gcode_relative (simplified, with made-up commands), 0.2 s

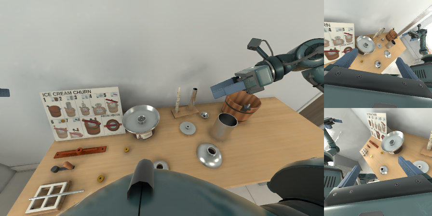R 379 -226 1209, 20 82 -54, 79 -46 -40, 110. L 350 329 1273, 45 -76 -46, -68 -63 38, 110. Base. Head -8 44. Camera 110 -11 1414, 71 -10 -69, -14 -99 0

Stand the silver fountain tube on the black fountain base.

T1 G91 G1 X27.1 Y-8.5 Z-13.2 A-2.4 B-0.8 C-4.6 S70.0
